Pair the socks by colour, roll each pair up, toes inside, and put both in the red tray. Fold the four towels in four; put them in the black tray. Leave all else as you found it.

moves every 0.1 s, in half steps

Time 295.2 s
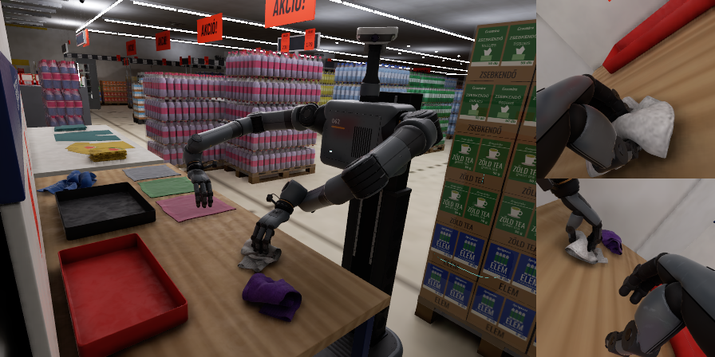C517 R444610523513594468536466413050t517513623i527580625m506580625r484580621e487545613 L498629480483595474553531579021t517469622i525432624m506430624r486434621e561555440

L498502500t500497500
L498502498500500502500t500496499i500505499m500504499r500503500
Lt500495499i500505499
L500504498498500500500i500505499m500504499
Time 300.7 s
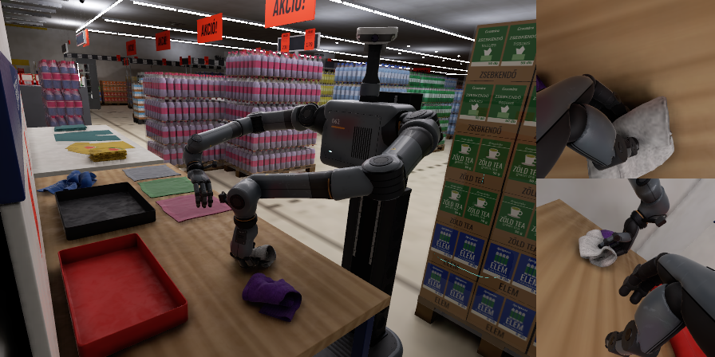C517 R444610523513594468536466413050t517513623i527580625m506580625r484580621e487545613 L489625465534570563533428562013t517466622i525437624m506436624r486440621e569552430

L500502498488500508500
L498500498486500507500
L498500498486500507500
L500502498486500507500
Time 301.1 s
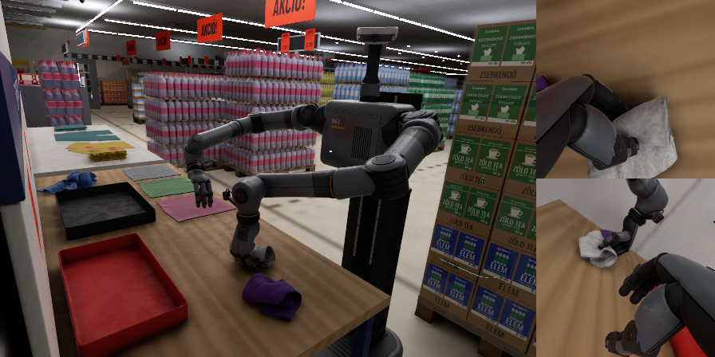C517 R444610523513594468536466413050t517513623i527580625m506580625r484580621e487545613 L489625464530577556537437568013t517466622i525437624m506436624r486440621e570551429

L500502498486500507500t500496499i500503499r500499500
L498500500486500507500t500502501i500499500m500499500r500496500
L498500498486500507500t500506501i500497500m500498500r499494500
L500500498484500507500t500507501i500496500m500497500r499493500
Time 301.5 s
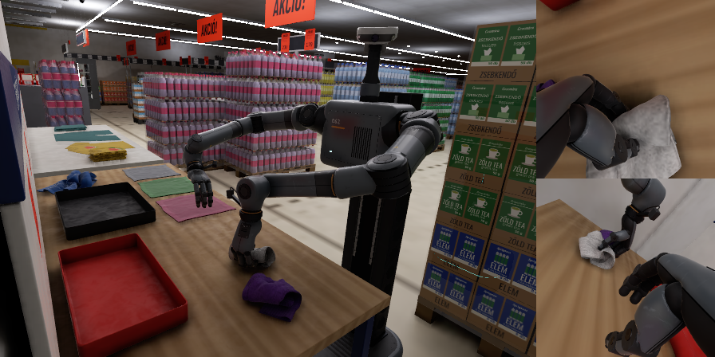C517 R444610523513594468536466413050t517513623i527580625m506580625r484580621e487545613 L488626463525584547540447574017t517469623i525435624m506435624r486437621e571550428

L500500498484500509500t500508500i500495500m500496500r499494500
L498500498481500510500t500506500
L498500498481500510500t500507500i500497500m500497500r500497500
L498500498480500510500t500506500i500498500m500497500r500497500e496490499
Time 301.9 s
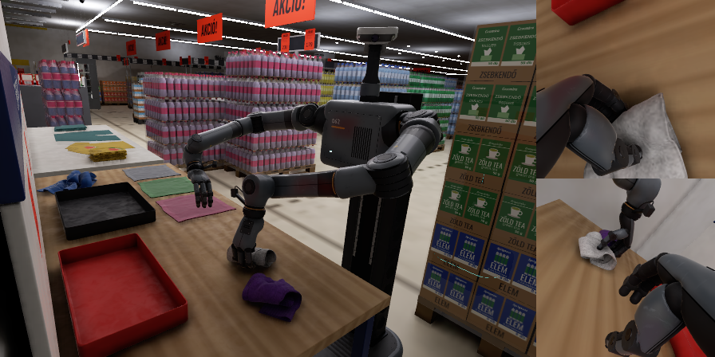C517 R444610523513594468536466413050t517513623i527580625m506580625r484580621e487545613 L488626462519592535543460581029t517477623i526431624m506431624r485431621e571550427

L498500498479500512500t500507500i500497500m500497500r500496500
L500500500479500512500t500506500i500497500m500496500r500496500
L500500500480500510500t500506500i500496500r500496500
L500498502482500509500t500505500i500496500m500496500r500496500
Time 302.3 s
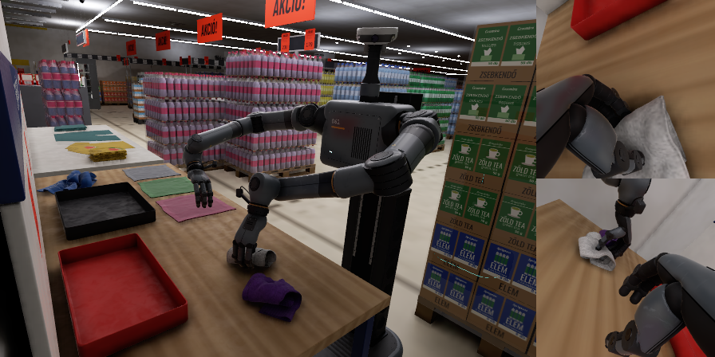C517 R444610523513594468536466413050t517513623i527580625m506580625r484580621e487545613 L487626461511597520546477586040t517484623i526427624m506427624r485427621e570549428

L502496502484500509500t500505500i500496500m500496500r500496500
L503490505484500509500t500505500i500496500m500496500r500496500
L504478509484500509500t500504500i500496500m500496500r500497500
L506468511486500507500t500504500i500496500m500496500r500496500
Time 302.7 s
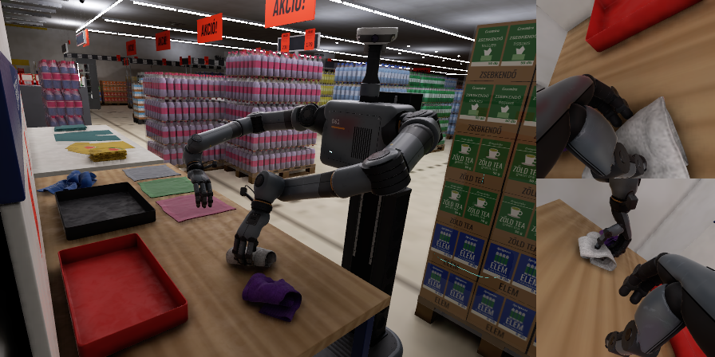C517 R444610523513594468536466413050t517513623i527580625m506580625r484580621e487545613 L487624462504600508547491588050t517489623i526422624m506422624r485422621e569548428

L508464512487500505500t500501500i500496500m500496500r500496500e492478500
L508464512489500506500t500499500e492478500
L504476509493500505500t500498500e498492500
L502492502
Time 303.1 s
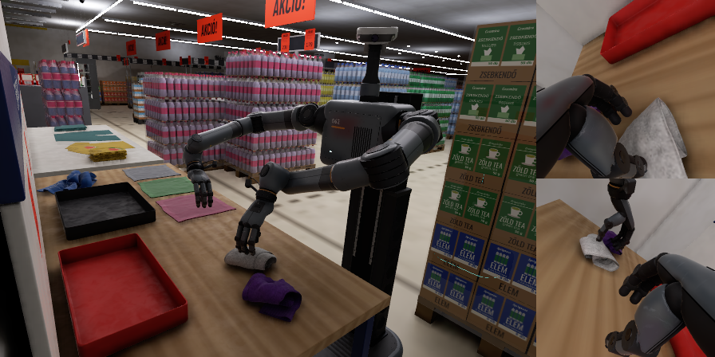C517 R444610523513594468536466413050t517513623i527580625m506580625r484580621e487545613 L489617464499600500547501588055t517489623i527419624m506418624r484418621e568545428

hold
hold
hold
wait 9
L502500500t500502500i500497500m500497500r500497500
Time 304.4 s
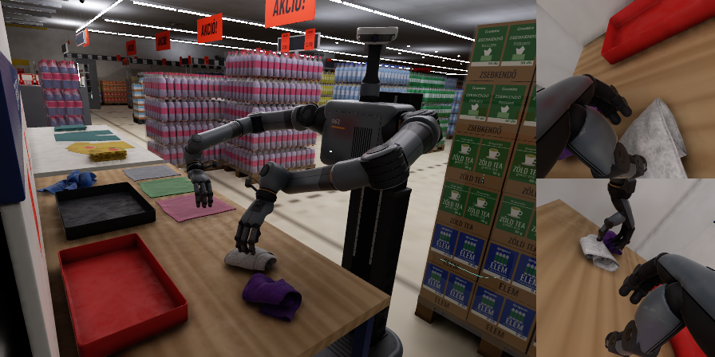C517 R444610523513594468536466413050t517513623i527580625m506580625r484580621e487545613 L489617464500600500547500588054t517489623i527418624m506418624r484418621e568545428

L504500503
L505500503t500505500i500495500m500495500r500495500
L505502503t500502500i500498500m500498500r500498500
L504504503t500506500i501494500m500494500r499494500
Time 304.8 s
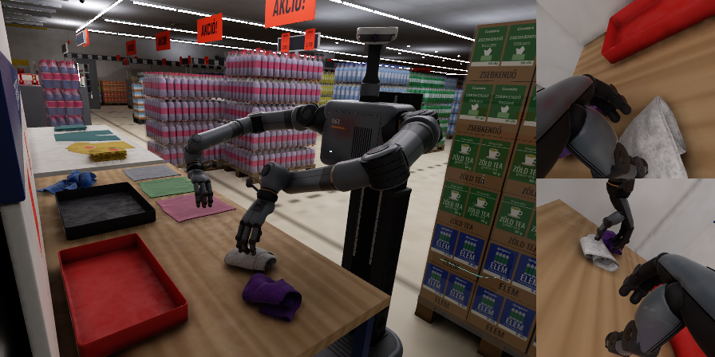C517 R444610523513594468536466413050t517513623i527580625m506580625r484580621e487545613 L490617464500600500547501588062t517492623i527414624m506414624r484414621e568545428

L504504503t500502500i500499500m500499500r500499500
L504504503t500507500i501494500m500494500r499494500
L504504503t500502500i500499500m500499500r500499500
L502504502t500507500i501494500m500493500r499494500
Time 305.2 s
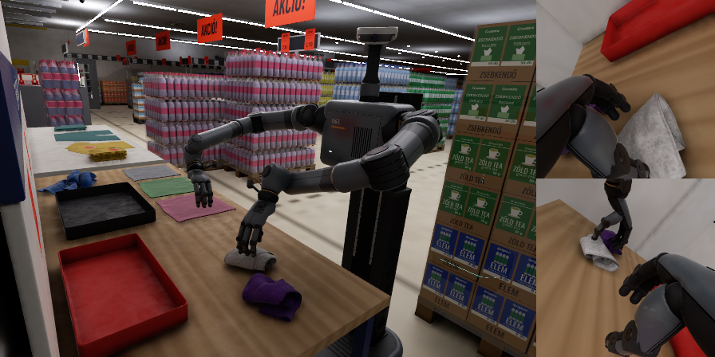C517 R444610523513594468536466413050t517513623i527580625m506580625r484580621e487545613 L490618465500600500547500588071t517497623i528410625m506409624r483409622e568546428

L502506500t500501500i500499500m500499500r500499499
L502506500t500506500i501494500m500493500r499493499
L504506501t500501500i500498500m500498500r500498500
L504506501t500507500i501493500m500493500r499493500
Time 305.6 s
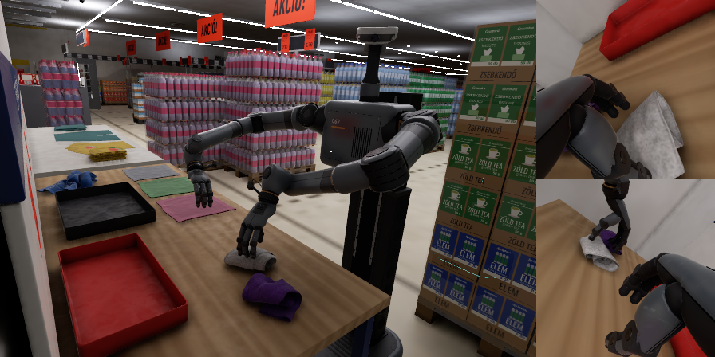C517 R444610523513594468536466413050t517513623i527580625m506580625r484580621e487545613 L491619465500600500547500588081t516502623i528405625m506404625r483404621e568547429

L502508500t500502500i500498500m500499500r500499500
L500508502t500507500i501494500m500494500r499494500
L502510502t500502500i500498500m500498500r500498500
L502512500t501505499i500495500m500494500r499494500
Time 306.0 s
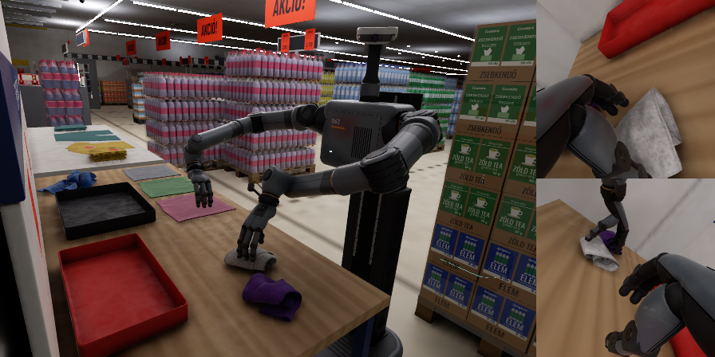C517 R444610523513594468536466413050t517513623i527580625m506580625r484580621e487545613 L491621466500600500547500588092t516508623i529399625m506399625r483399621e568548429

L502516500t501501500i500499500m500498500r500498500
L502518500t500503499i500497499m500496500r500496500
L502520500t500501500i500499500m500499500r500499500
L500520500t500503499i500497499m500497500r500497500e497504504
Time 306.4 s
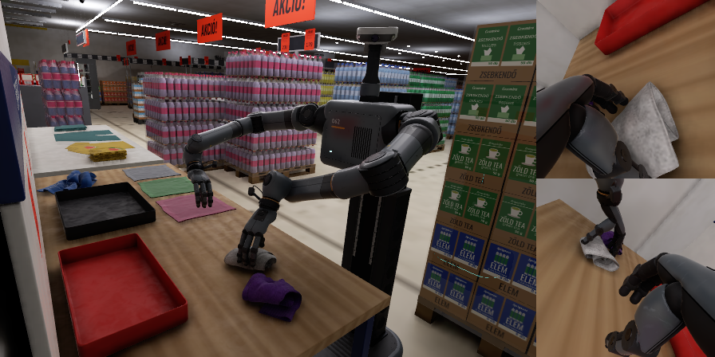C517 R444610523513594468536466413050t517513623i527580625m506580625r484580621e487545613 L491625465500600500547500588096t517510623i529396624m506396625r482396621e568550430

L500522502t500501500i500500501m500500499r500501500e495504505
L502524500t500502500i500499500m500497500r500498500
L502524500r500498500
L500514500
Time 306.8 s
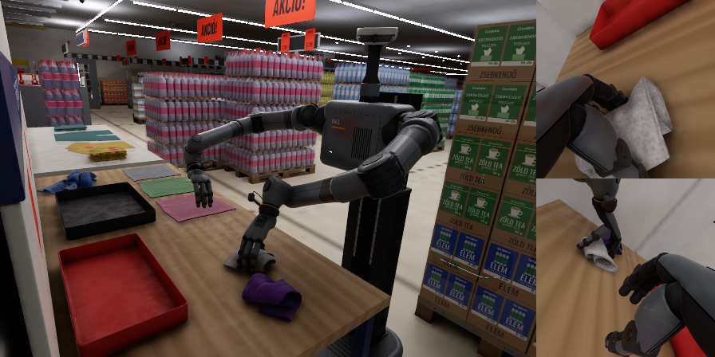C517 R444610523513594468536466413050t517513623i527580625m506580625r484580621e487545613 L491630466500600500547501588096t517513622i529395624m506393625r482394621e568552431

Li500499500
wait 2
Lt500498501i500502501m500503500r500503500
Li500502501
Lt500496502i500503501
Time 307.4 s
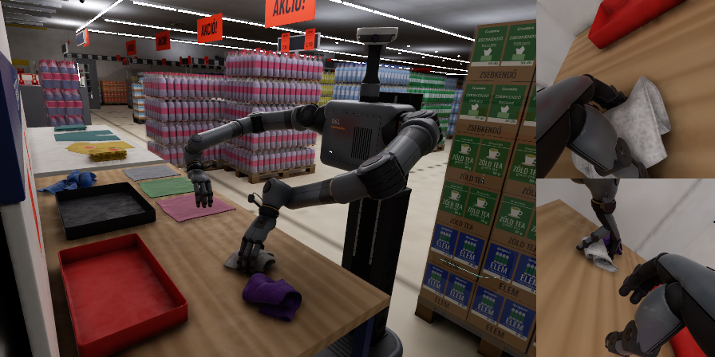C517 R444610523513594468536466413050t517513623i527580625m506580625r484580621e487545613 L491631466500600500547501588096t517511623i529396624m506395625r482396621e568552431

L500498500i500501500m500500501r500505500
Lt500493502i500502501m500501500
Lt500490502i500503501m500503500r500504500
Lt500489502i500503501
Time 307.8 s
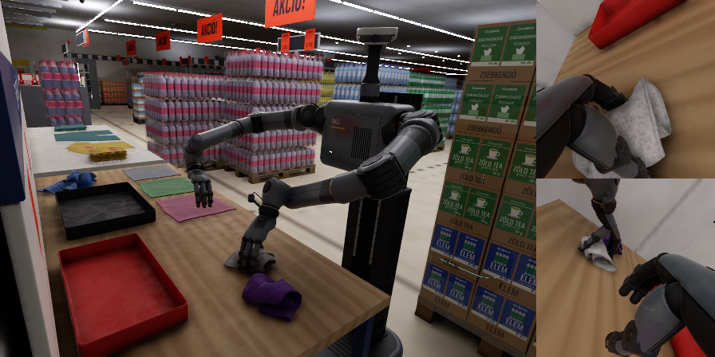C517 R444610523513594468536466413050t517513623i527580625m506580625r484580621e487545613 L491630466500600500547500588087t517502625i529399625m506397625r483400621e568552431

Lt500492501i500504501m500503500r500502500
Lt500494501i500504501m500503500r500503500
L500498500m500503500
Lt500497500i500502500r500502500
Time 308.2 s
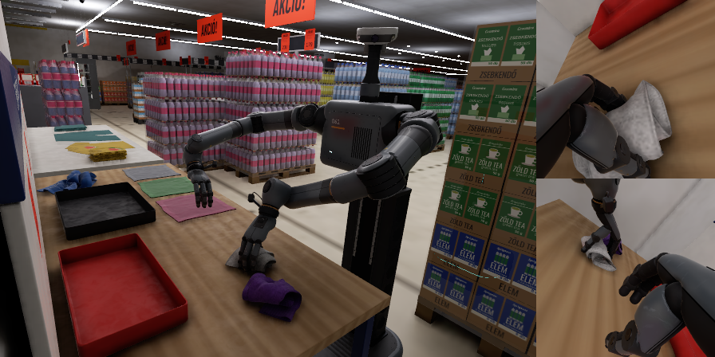C517 R444610523513594468536466413050t517513623i527580625m506580625r484580621e487545613 L491630466500600500547500588077t517495626i528403626m506400625r483403621e567552431

Li500502500
L502498500m500501500r500501500
Lt500499499i500501500r500501500
Li500502500m500502500r500502500
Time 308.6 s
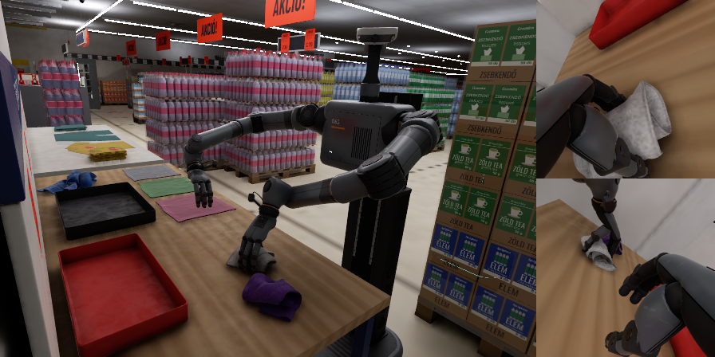C517 R444610523513594468536466413050t517513623i527580625m506580625r484580621e487545613 L491630466500600500547500588074t517493625i528405626m506401625r483404621e568552431

Lt500498500
Lt500498500i500503500m500503500r500503500
Lt500497500i500503500m500503500r500503500
hold
Li500502500m500502500r500502500
Lt500498499m500502500r500502500
Lt500498499i500502499m500502500r500502500
Lt500497499i500502499m500502500r500502500
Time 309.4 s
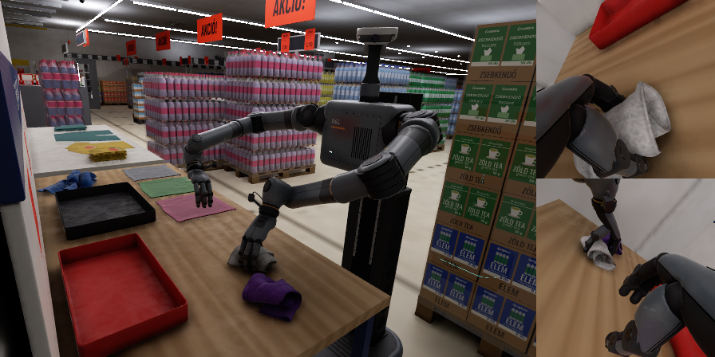C517 R444610523513594468536466413050t517513623i527580625m506580625r484580621e487545613 L491630466500600500547500588064t517489624i527410626m506406625r483409621e568552431

Lt500496500i500504500m500504500r500504500
Lt500494500i500505500m500506500r501506500
Li500506500m500506500r501506500
Lt500495499i500505499m500505500r500505500
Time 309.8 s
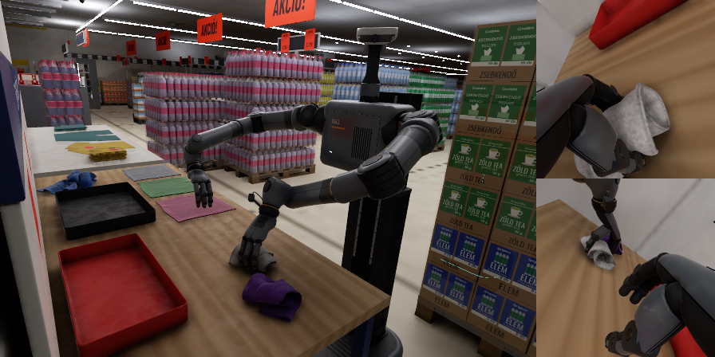C517 R444610523513594468536466413050t517513623i527580625m506580625r484580621e487545613 L491630466500600500547500588053t518483624i527416625m506412625r484415621e568552431

Lt500494498i500506499m500505499r500505500
Lt500494498i500506499m500506499r501506500
Lt500494499i500506500m500506500r501506500
Lt500494500i500506500m500506500r501506500
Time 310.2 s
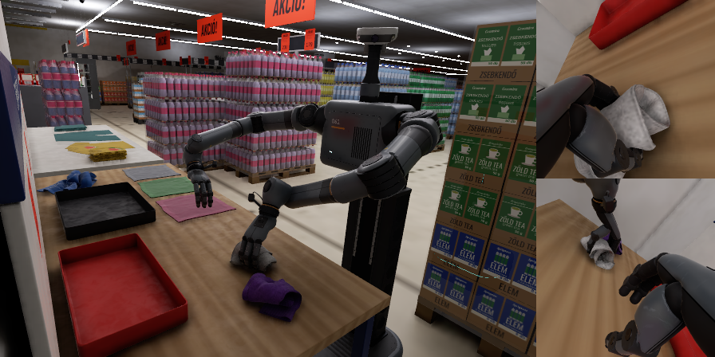C517 R444610523513594468536466413050t517513623i527580625m506580625r484580621e487545613 L491630466500600500547500588040t518477622i526422625m506419624r485422621e568552431

Lt500495500i500505500m500505500r500505500
Lt500494500i500505500m500505500r500505500
Lt500494499i500505499m500505500r500505500
Li500505499m500505500r500504500
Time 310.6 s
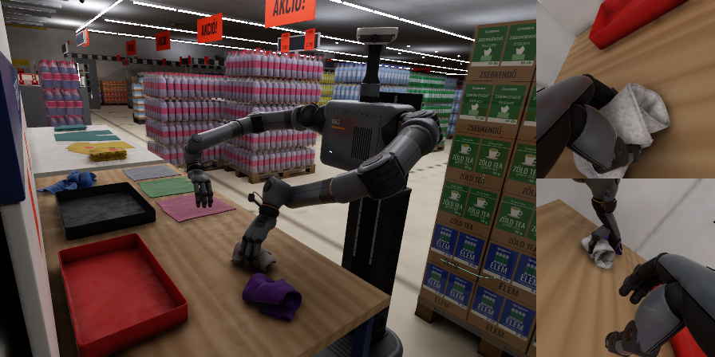C517 R444610523513594468536466413050t517513623i527580625m506580625r484580621e487545613 L491630466500600500547500588029t518472622i526427624m506424624r485427621e568552431

Lt500495499i500505499m500505499r500504500
Lr500503500
Lt500496500i500504500r500503500
Lt500496499m500503500r500503500
Lt500495499i500503500
Li500504500m500503500r500503500
Lt500495499m500503500
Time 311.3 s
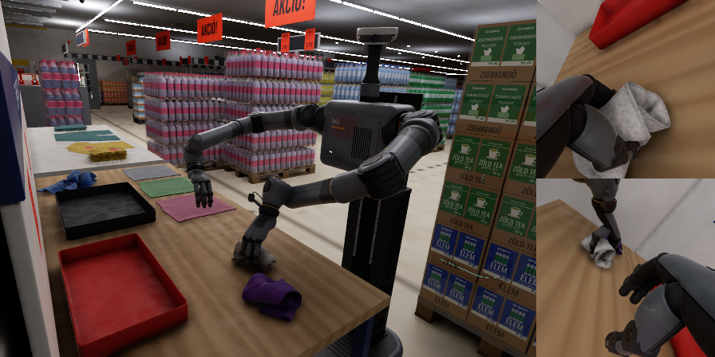C517 R444610523513594468536466413050t517513623i527580625m506580625r484580621e487545613 L491630466500600500547500588021t518469622i525432624m506429624r486433621e568552431

Lt500496499
Lt500497500r500502500
Rr500501500 Lt500500501i500501500r500502500
R500496500502504502500t500498500i500502500m500502500r500502500 L500492500t499501501r500502500
R502492498502508502500t500499500i500501500m500501500r500501500 L500480500498502500500r500502500
R505488497502512500500t500497500i500503500m500503500r500503500 L500472498498502502500r500502500
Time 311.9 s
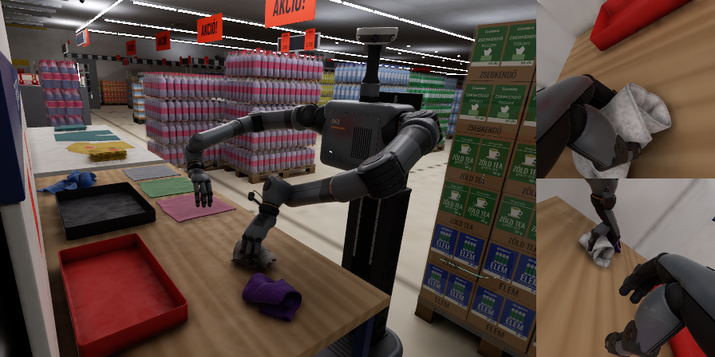C517 R444609522511594469534467412052t517512623i527581625m506581625r484581621e488543614 L491628466500600499547501588024t517471623i525432625m506430624r486435621e568551430

R505488497504514501500t500499500i500501500m500501500r500501500 L500470498498500502500t500499500i500501500
R503488496504516501500t500496500i500504500m500504500r500504500 L498470498496500501500m500501500
R505488495504516501500t500499500i500501500m500501500r500501500 L498470500496502501500t500499500e496482497
R506488493504516501500t500495500i500505500m500505500r500505500 L498472500498502502500r500502499e499482496
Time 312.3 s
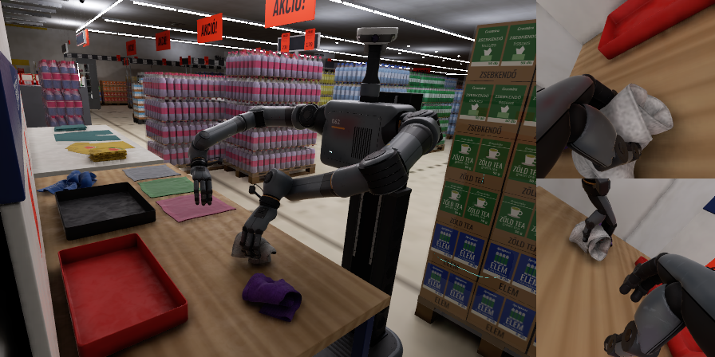C517 R445606522507595470524469408058t516510623i527584625m506584625r484584621e489538617 L491621465498600497548504588024t517472624i525431625m506431624r486436622e568548429

R507488493504516501500t500499500i500501500m500501500r500501500 L498472498497502504500e499482496
R508488491504516501500t500495500i500505500m500505500r500505500 L499470496495502503500
R508488489504516501500t500499500i500501500m500501500r500501500 L497470493496502501500r500501500
R509486488504518501500t500495500i500505500m500505500r500505500 L492468490496504501500
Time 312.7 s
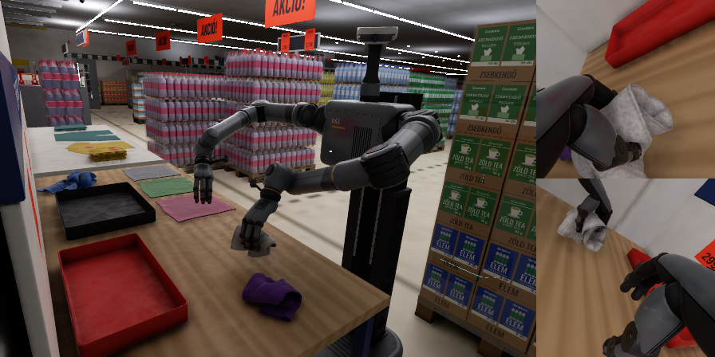C517 R446604520503596473512472405065t516506623i527587625m506588625r484588621e491532619 L491615464497600494549507587025t517472624i525432625m506431624r486437621e568544428

R509486486504520501500t500499500i500501500m500501500r500501500 L489466485495506503500
R510488484504520501500t501494500i500505500m500505500r500505500 L488468481495506503500
R510488482506520501500t501499500i500501500m500501500r500501500 L486470479495506503500
R510488482506520501500t500494500i500505500m500505500r500505500 L484472478495506503500
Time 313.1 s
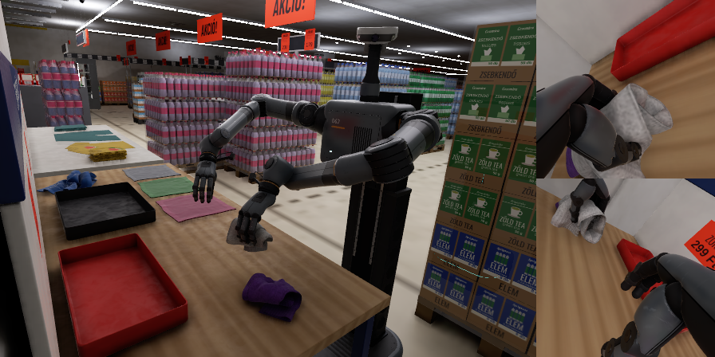C517 R448601516499597476497476403072t517502623i528591625m506591625r483591621e491525619 L488608461494599491553511584025t517472624i525432625m506431624r486437621e569540426

R508490481504520501500t500499500i500501500m500501500r500501500 L482478478495506505500
R507494485504520499500t500494500i501505500m500506500r500505500 L480484478495508505500e503482495
R507492487502518498500t500499500i500501500m500501500r500501500 L480488478495508503500
R509492486502516500500t500495500i501506500m500506500r499506500 L477488475495506503500
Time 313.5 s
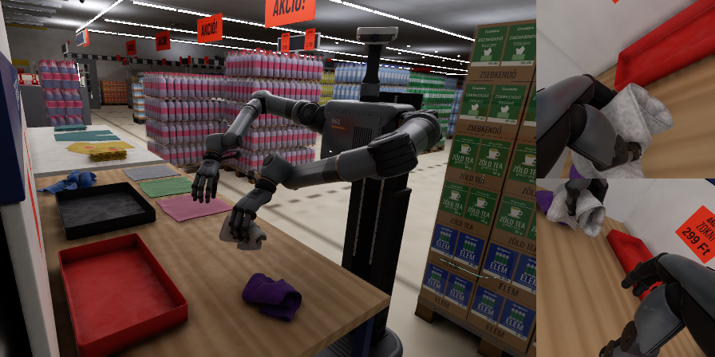C517 R450599513496598480483479404081t517498623i528595625m506595625r483595621e492522619 L483604456491599487557516581025t517472624i525432625m506431624r486437621e570537425

R509494486502516500500t500499500i500501500m500501500r500501500 L475490470495506503500
R509494486502516498500t500495500i501505500m500505500r499506500e500504502 L474490468495508503500
R507494487502516498500t500498500i500501500m500501500r500501500e500506502 L470492467495508503500
R507496487502516500500t500495500i501505500m500505500r500505500e498512500 L468494467495508505500
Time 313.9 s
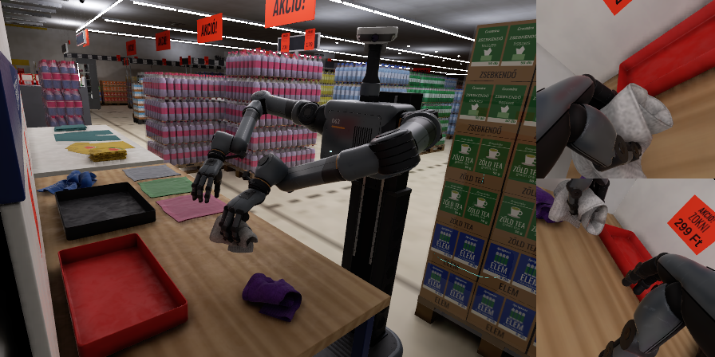C517 R451598510494598482472481406089t517494623i528599625m506599625r483600621e492523619 L477602449488598484561520577025t517472624i525432625m506431624r486437621e570535425

R507496487502516500500t500499500i500502500m500501500r500501500 L466494464495508505500
R507496487502514500500t500496499i500505499m500506500r500505500 L463496462497508504500
R506498489502514498500 L463498462497508504500
R504498493500510500500 L473498474497506504500e498496502
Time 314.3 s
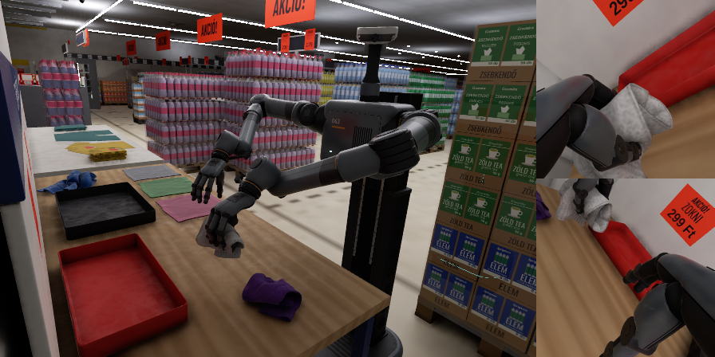C517 R453597508493599485461483409096t516491623i529604624m506604625r482604621e491527619 L469601440484597482565523573024t517472624i525432625m506431624r486437621e570535425

R501498496 L490498490
R502500500500500500500
hold
R500500500
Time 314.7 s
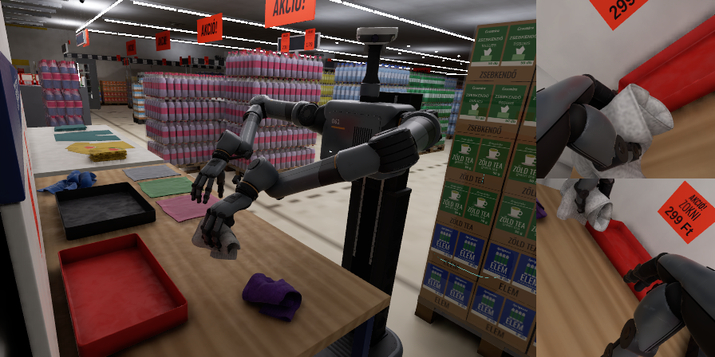C517 R453597507492599484460483410096t516489623i529605624m506605625r482604621e491527619 L468601439483597482565524572024t517472624i525432625m506431624r486437621e570535425

hold
hold
L500502500
hold
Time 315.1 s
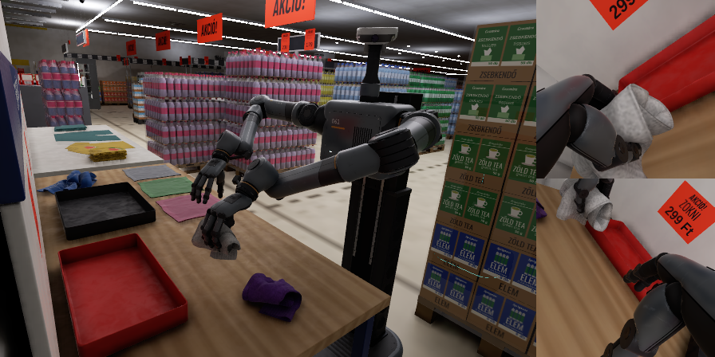C517 R453597507493599485460483410096t516489622i529605624m506605625r482604621e491527619 L468601439483597482565524572024t517472624i525432625m506431624r486437621e570535425

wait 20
R500498500
L500498500
Re502500500 Le500504500
Re502502500 Le502506498
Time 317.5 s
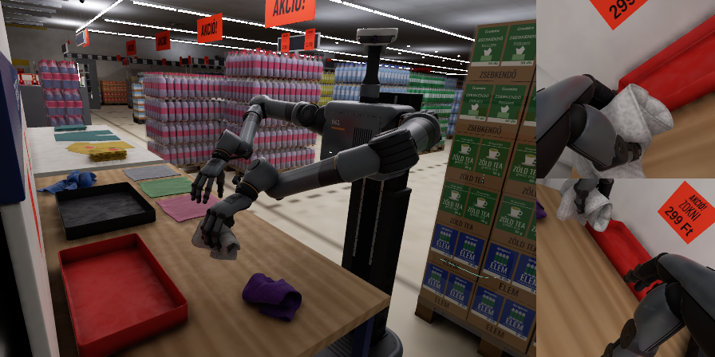C517 R453597507493599484460483410096t516489622i529605624m506605625r482604621e491527619 L468602439483597482565524572024t517472624i525432625m506431624r486437621e570535425

Re502504500 Le503508496
R500496500e504504501 Le503508496
Re504506501 Le503512496
Re506506501 Le503514496
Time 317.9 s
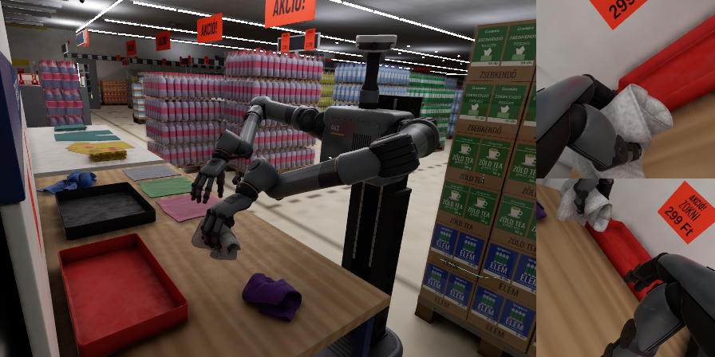C517 R453597507493599484460483410096t516489622i529605624m506605625r482604621e492529619 L468601439483597482565524572024t517472624i525432625m506431624r486437621e570537424

Re506508501 Le503516496
Re506512501 L500498500e505518497
Re506510501 Le503514496
Re506512501 Le504514499
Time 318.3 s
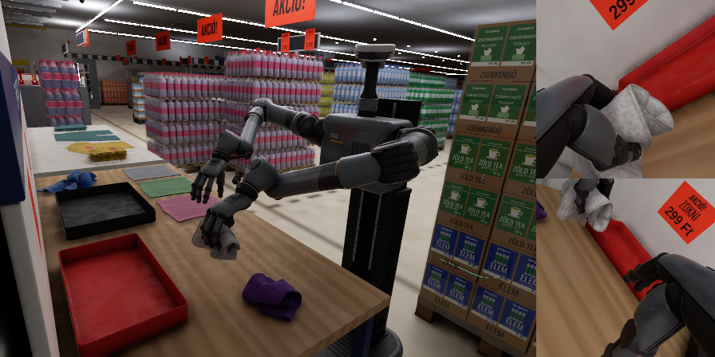C517 R453597507492599485460483410096t516489622i529605624m506605625r482604621e493531620 L468601439483597482565524572024t517472624i525432625m506431624r486437621e571541424

R500498498e506512501 Le502516498
Re506512499 Le502516498
Re508514502 Le502518498
Re508516502 Le504518499
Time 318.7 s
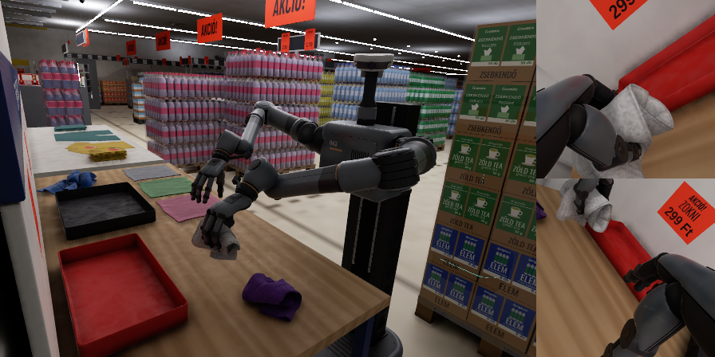C517 R453597507492599484460483410096t516489622i529605624m506605625r482604621e494534620 L468601439483597482565524572024t517472624i525432625m506431624r486437621e572545423

Re510518502 L500498498e504518499
Re510522502 Le504520501
Re510526502 Le502522500
Re508526502 Le502522500
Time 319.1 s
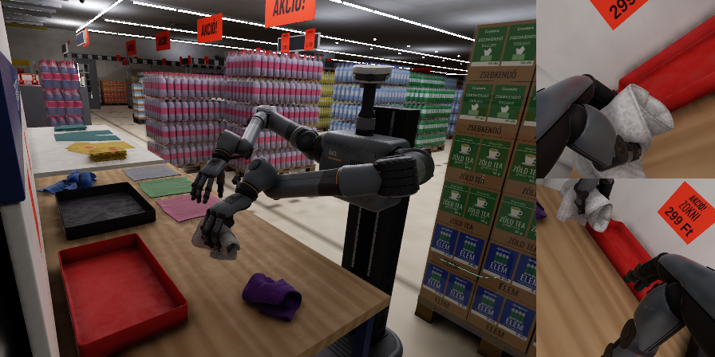C517 R453597507493599485460483410096t516489622i529605624m506605625r482604621e496538620 L468601439483597482565525572024t517472624i525432625m506431624r486437621e573549423

Re508526502 Le502520500
Re508526502 Le502520502
Re506528501 Le502522502
Re506530501 L500500500e502522502
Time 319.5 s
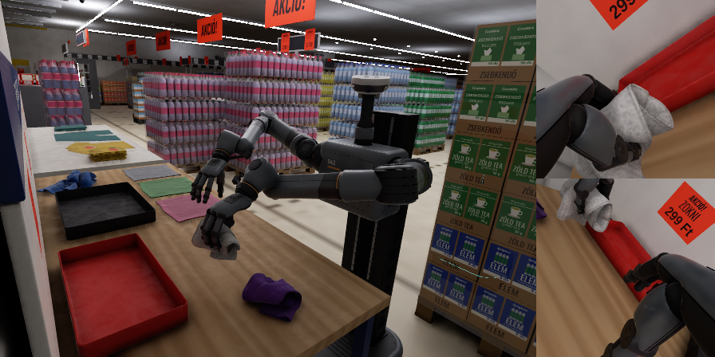C517 R453597507493599485460483410096t516489622i529605624m506605625r482604621e498544620 L468601439483597482565524572024t517472624i525432625m506431624r486437621e574554423

Re504532501 Le502522502
Re504534501 Le502522502
R500500500e502530500 Le502520502
Re502524500 Le500516502
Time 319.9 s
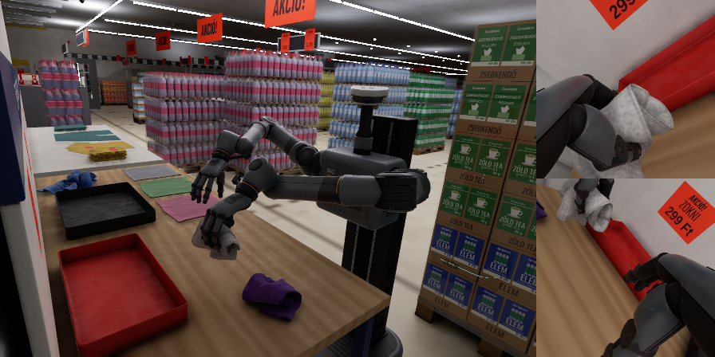C517 R453597507492599485460483410096t516489622i529605624m506605625r482604621e499551620 L468601439483597482565525572024t517472624i525432625m506431624r486437621e574559423

Re500518500 L500500500e500512502
Re500514500 Le500508502
hold
R500502500e500508500 Le500506502
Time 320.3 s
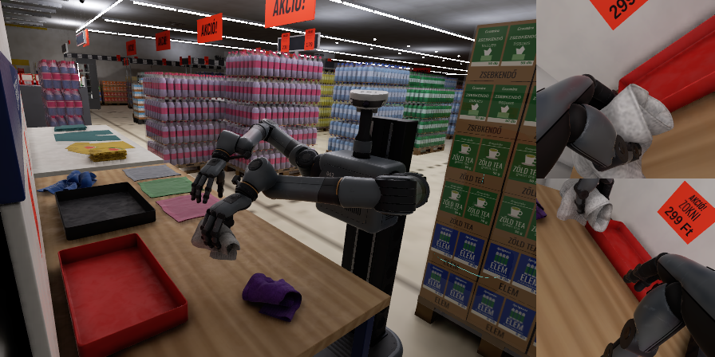C517 R453597507492599485460483410096t516489622i529605624m506605625r482604621e499554620 L468601439483597482565524572024t517472624i525432625m506431624r486437621e574560424

hold
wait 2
R500500500
hold
hold
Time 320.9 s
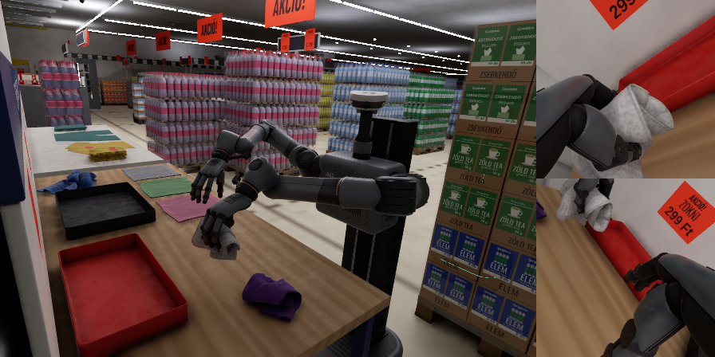C517 R453597507492599485460483410096t516489622i529605624m506605625r482604621e499555620 L468601439483597482565524572024t517472624i525432625m506431624r486437621e574561424

hold
L477500483497506504500
L455500468495512505500
L448502463493514507500
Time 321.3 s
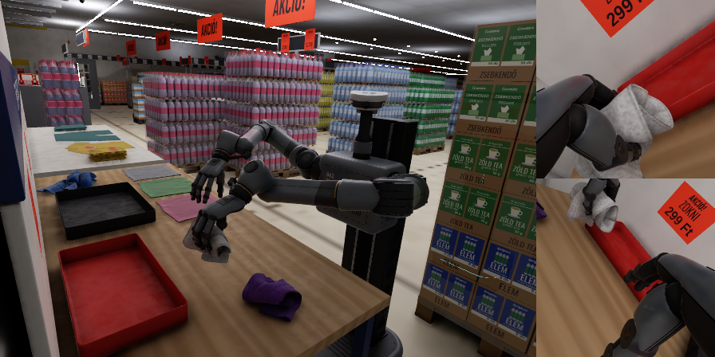C517 R453597507492599485460483410096t516489622i529605624m506605625r482604621e499555620 L461601435480596481569528567024t517472624i525432625m506431624r486437621e573562424

L448502463493514507500
L450502463494514507500e486508507
L454500464494512507500e488504508
L456500466494512507500
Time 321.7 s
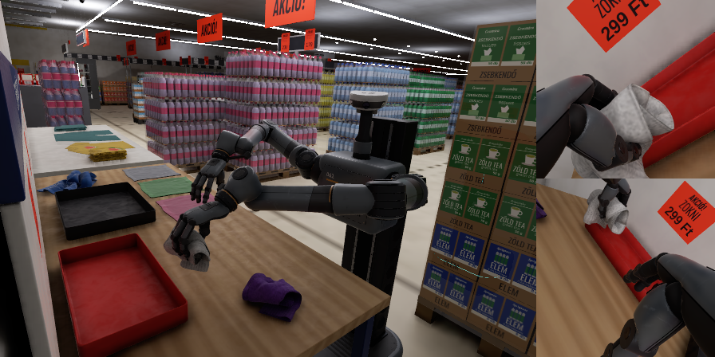C517 R453597507492599485460483410096t516489622i529605624m506605625r482604621e499555620 L450601427474594478573534559024t517472624i525432625m506431624r486437621e570564426

L455502468494512507500
L457500469496510509500
L461500470496508509500
L461504470494508507500
